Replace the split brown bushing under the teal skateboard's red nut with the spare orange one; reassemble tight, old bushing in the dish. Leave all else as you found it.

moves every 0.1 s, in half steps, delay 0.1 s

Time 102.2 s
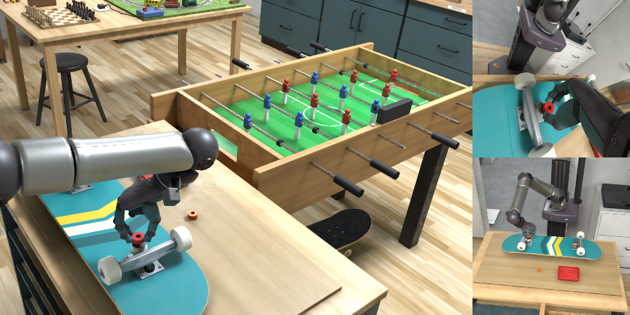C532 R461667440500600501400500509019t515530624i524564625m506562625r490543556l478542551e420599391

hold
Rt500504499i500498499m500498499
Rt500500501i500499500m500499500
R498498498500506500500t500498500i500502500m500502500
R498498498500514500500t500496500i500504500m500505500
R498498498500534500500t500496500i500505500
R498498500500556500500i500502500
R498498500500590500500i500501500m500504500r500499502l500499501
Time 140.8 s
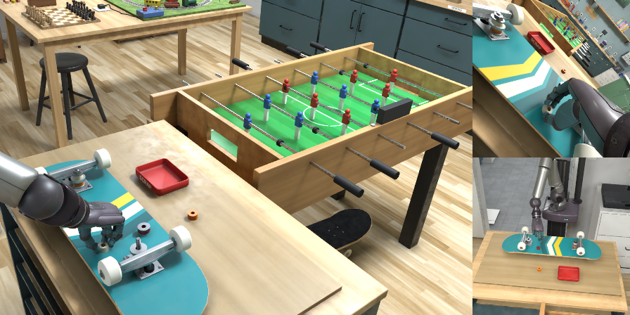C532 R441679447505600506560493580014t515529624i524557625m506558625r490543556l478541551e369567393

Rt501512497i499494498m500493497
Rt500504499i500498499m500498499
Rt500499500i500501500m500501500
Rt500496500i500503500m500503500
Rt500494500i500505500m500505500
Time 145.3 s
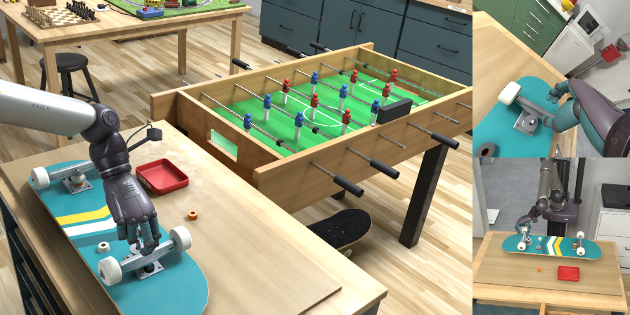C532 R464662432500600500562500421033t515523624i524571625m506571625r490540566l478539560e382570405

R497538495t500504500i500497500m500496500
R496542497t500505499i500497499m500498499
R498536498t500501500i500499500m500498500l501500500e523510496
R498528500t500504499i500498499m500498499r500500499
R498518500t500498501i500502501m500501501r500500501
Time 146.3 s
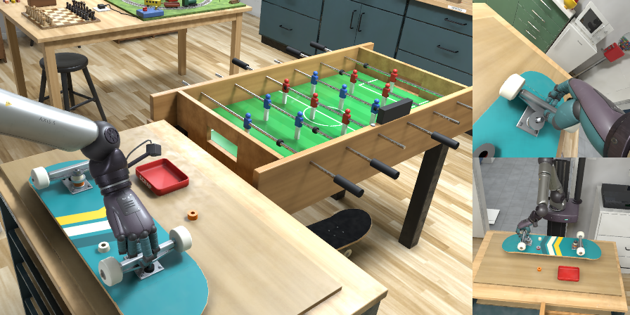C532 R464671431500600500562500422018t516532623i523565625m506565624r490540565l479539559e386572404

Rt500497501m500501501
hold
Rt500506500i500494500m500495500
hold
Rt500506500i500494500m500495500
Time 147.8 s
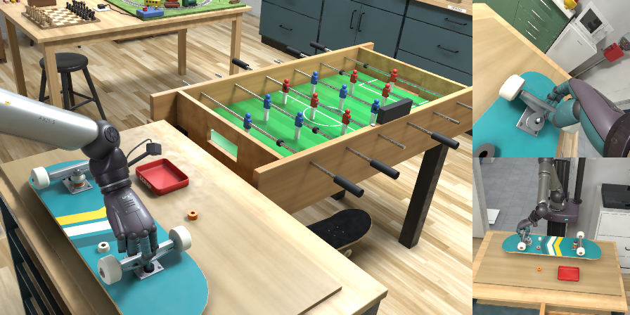C532 R464669431500600500562500422010t515535624i524559626m506559625r490540560l479539555e385571404

R498446500
R493442505r500501498l500501498
R480442523496500497500
R462444546491500494500
R441454575483500491500r499501499l500501499
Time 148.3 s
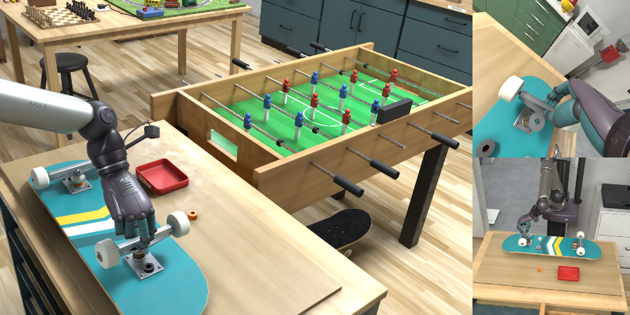C532 R463660433501600499562499422010t515534624i524559626m506559625r491541558l479540552e381570404

R423466597478500486500
R413484609474500486500e521508546
R408500615474500484500t503521492r500501499e537518557
R408518615474500484500
R410534613476500484500
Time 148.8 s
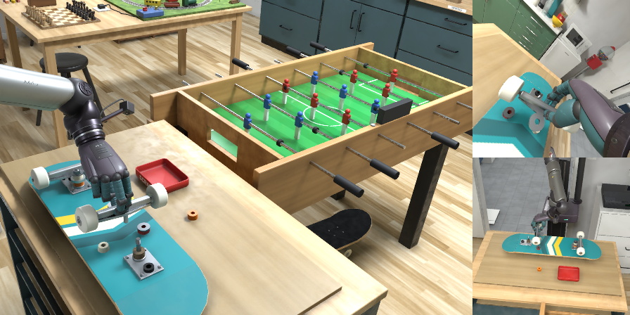C532 R447656454511598482561479424010t515534624i524559626m506559625r490542556l478541551e383571414

R419552600478500486500
R431568584482500489500
R452572557487500492500
R470566532e541540557
R486550514
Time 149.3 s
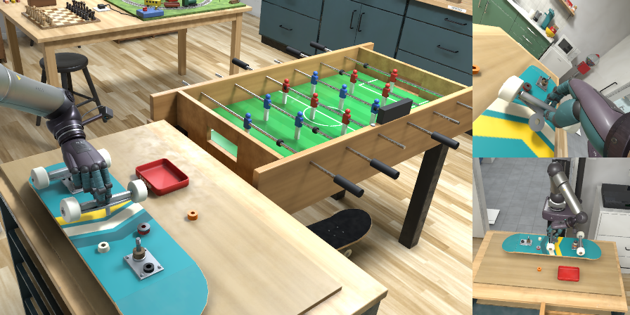C532 R435667469517594471559466427010t515534624i524558626m506559625r490542556l478541551e391578429

R493536503
hold
hold
R500502498
hold
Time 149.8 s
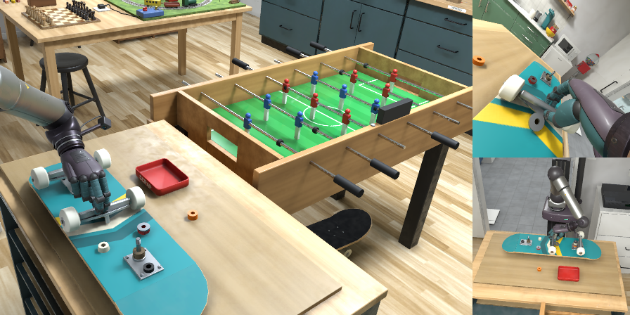C532 R434673470518594470559466427010t515534624i524558626m506559625r490542556l478541551e395582434

Ri497488495r500501499
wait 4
R501498496
hold
hold
R501500496498500500500t501511497i499494498m500495498
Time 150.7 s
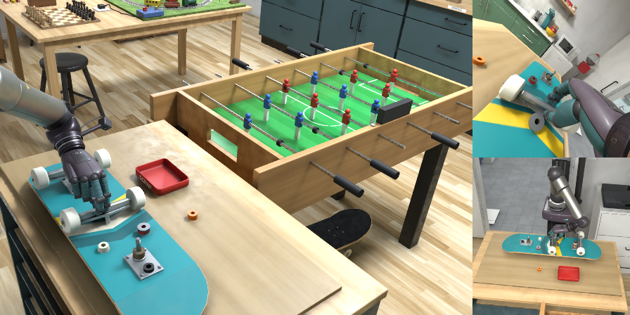C532 R434673470518594470559466427010t515534624i524558625m506559625r490543556l478541551e396582434

Rt500501500i500500501m500499500
Rt500498500i500502500m500502500
Rt500497500i500504500m500504500
Rt500493499i500509499m500508499r500499502l500499502
Rm500506500r500497503l501497503
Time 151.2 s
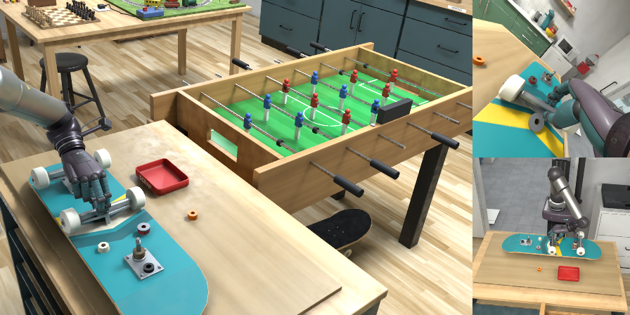C532 R434674470518593469559465427019t514530624i524563626m506564625r490542556l478541551e396582434

Rt501495500i500504500r500498506l501498505
R498498498r500499504
R496488499
R493472505r500500502l500500502
R495458507502496502500t500501500r500500502
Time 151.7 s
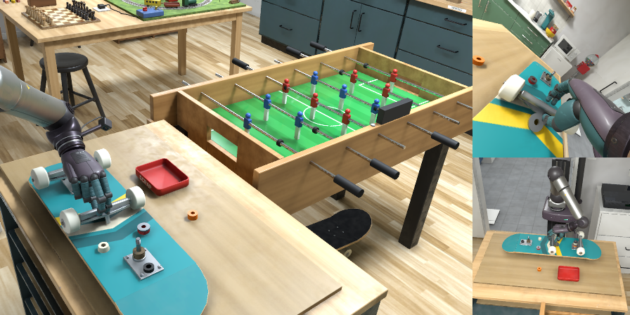C532 R434672470518594469559465427028t515525624i524567626m506567625r490540562l479539557e395582434

R497450506501488504500r500500502l500500502
R510452491502472511500r500500502
R523460473501450518500r500500502l500500502
R538468454502428527500r500500502e431442391
R549474439503410531500e403438374
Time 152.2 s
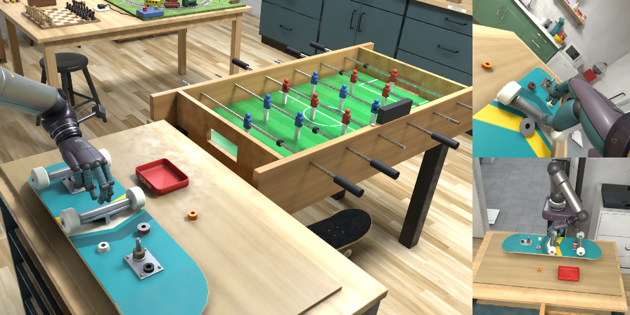C532 R436664468516595474576472442027t515526624i524567626m506567625r490540565l478539560e388574423

R556480432505400531500e377442376
R556486428505394529500
R554490434506398525500
R546492441507412519500
R541492450508424513500
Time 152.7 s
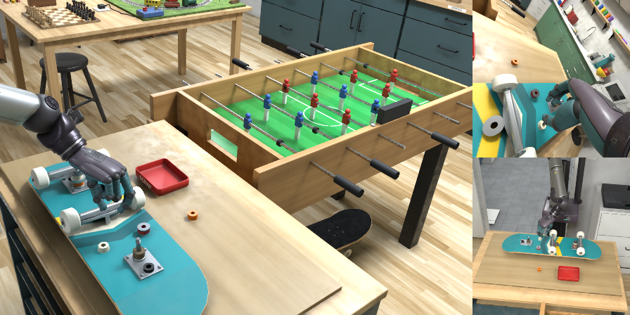C532 R446662456509599486600492502027t515526624i524567626m506567625r490540566l478539560e364566405

R538492456509434510500
R537494460509438508500e484500475
R535496459509442506500e511502457
R535496461509444506500
R535496459509444506500
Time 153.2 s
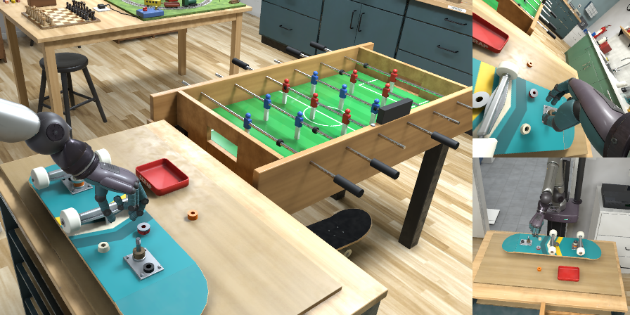C532 R452662450506600493592497538027t515526624i524567626m506567625r490540566l478539560e360565402

R540498454509436506500
R543500448511428506500e596564325
R541502450512432504500e590576336
R531506461510446502500e572572372
R518506477506466501500
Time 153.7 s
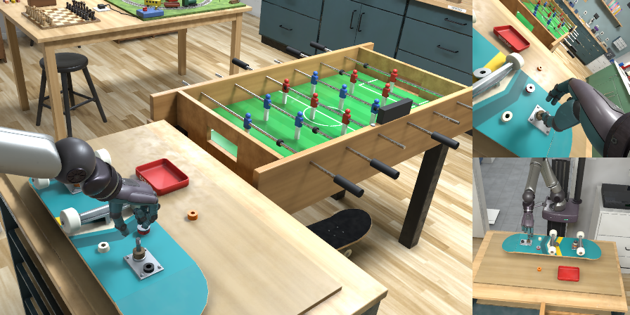C532 R460662441503600501568497573027t515526624i524567626m506567625r490540566l478539560e374573376

hold
hold
hold
R498500500
hold
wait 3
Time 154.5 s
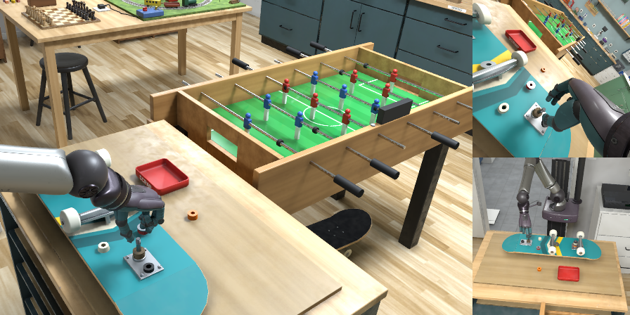C532 R462663439502600503560496580027t515526624i524567626m506567625r490540566l478539560e380579366

R496500501
hold
hold
R498498502
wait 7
R498520498500502498500t500496500i500504500m500504500
R498540498500504498500
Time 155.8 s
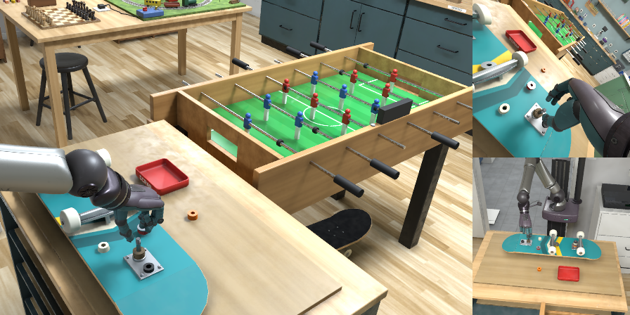C532 R461663440502600503560496580027t515526624i524568626m506567625r490540566l478539560e380579366

R498560498t500497500
R500564500
R498558500
R498544500
R498526500
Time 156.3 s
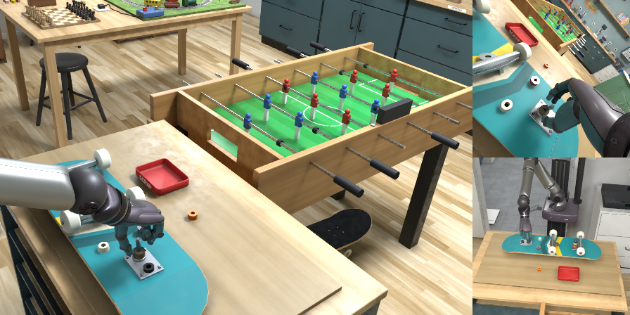C532 R462673440503600504561495579034t515522624i524571626m506571625r490540566l478539560e384581366

hold
R498504500
hold
R498500500
hold
